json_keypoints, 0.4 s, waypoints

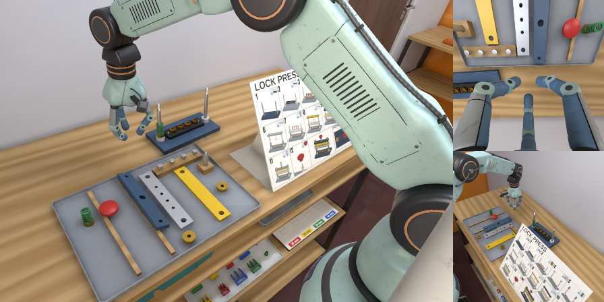R 580 208 147, 0 1 -100, 50 87 1, 30, tips 0 -23 146, 20 11 147, -20 11 147. Base. Camera -29 428 612, 57 -52 -64, -61 -79 9
{"arm": {"points": [579.6, 206.6, 266.6, 567.0, 186.1, 146.4, 592.1, 229.4, 146.8], "thumb": [0.0, -23.2, 146.4], "index": [20.1, 11.3, 146.7], "middle": [-19.7, 11.4, 146.5]}, "base": [0.0, 0.0, 0.000]}

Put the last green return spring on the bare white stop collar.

{"arm": {"points": [506.7, 325.5, 214.5, 492.9, 305.3, 94.5, 520.9, 346.4, 94.6], "thumb": [0.0, -23.3, 146.4], "index": [20.3, 11.3, 146.7], "middle": [-19.1, 11.0, 146.4]}}
